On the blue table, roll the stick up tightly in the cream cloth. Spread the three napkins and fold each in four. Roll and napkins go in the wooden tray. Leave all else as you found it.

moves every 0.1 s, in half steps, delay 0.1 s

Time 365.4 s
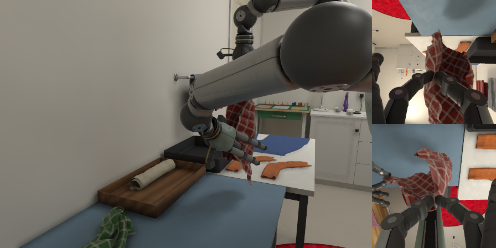C511 R548513476500600500545500589000t500491645i523587642m500508646r477587642e624433499 L534555438550557565421500561000t500509646i523422645m500494648r477411640e540492325

R521514502500536500500 L511484485491494506500
R520514500500536500500 L510484488489496506500
R522514499500536500500 L510482490490496508500
R523514501500536500500 L512484489490494508500
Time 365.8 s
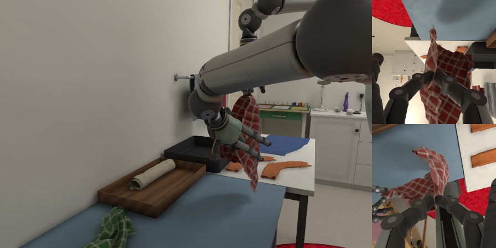C511 R552516476500600500568500573000t500491645i523587642m500508646r477587642e624435505 L535552435544565562418500558000t500509646i523422645m500494648r477411640e543489321

R525514501500536500500 L514484487489496506500
R524512499500534500500 L514484487487496507500
R524514497500534500500 L514484489488496509500
R524516499500536500500 L516484490488496509500
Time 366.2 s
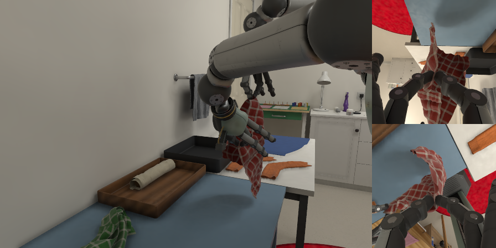C511 R556518476500600500585500553000t500491645i523587641m500508646r477587642e625437510 L538548432538572558416500554000t500509646i523422645m500494648r477411640e545486319

R524514499500536500500 L516484490487496507500
R524514497500536500500e509502514 L516484488487498507500
R526514497500536500500e514496507 L518486488487498507500
R528514496500536500500e512498510 L518486488487496507500
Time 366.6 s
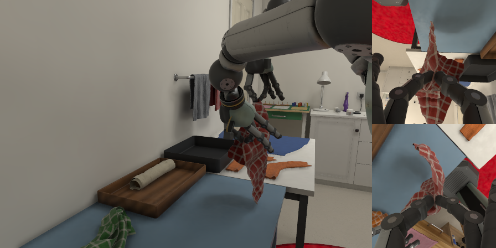C511 R561521475500600500596500527000t500491645i523587641m500508646r477587642e627438513 L540545429532579552415500552000t500509646i523422645m500494648r477411640e546482319

R527514494500536500500e507504515 L520486488488496509500
R527516494500536500500e504508518 L520486488488496509500
R527516494500536500500e504510518 L520486488487496507500
R527514492500536500500m500483492e505510515 L522488487485496507500e506468511
